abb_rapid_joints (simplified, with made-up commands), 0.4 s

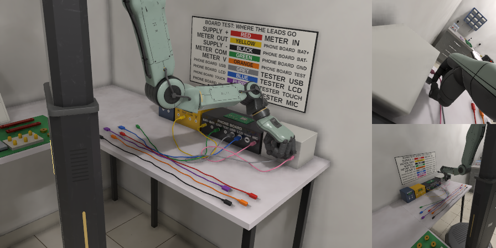R joints -9 6 81 -39 -75 79, 578 -46 39, 5 -4 -100, 45 -89 6, 0, tips 20 44 129, 25 63 131, 9 54 76, -13 52 68. Torso joints 801. Base. Camera -194 -1003 643, 36 85 -38, 93 -38 3
MoveAbsJ [-8.8,6.2,80.8,-39.2,-74.8,78.6], v10, fine, tool0;
g_MoveTo 0.0;
Set_thumb [20.5,44.4,129.1];
Set_index [25.1,62.5,131.0];
Set_middle [8.5,53.9,76.1];
Set_ring [-13.4,51.7,67.6];
Set_torso [800.7];
Set_base [0.0,0.0,0.0];

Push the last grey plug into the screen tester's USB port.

MoveAbsJ [-9.4,7.9,78.8,-39.2,-74.6,79.3], v30, fine, tool0;
Set_thumb [22.9,51.7,125.5];
Set_index [26.6,54.9,126.4];
Set_middle [8.5,54.0,76.4];
Set_ring [-13.3,51.6,68.1];
Set_base [0.1,0.0,0.0];
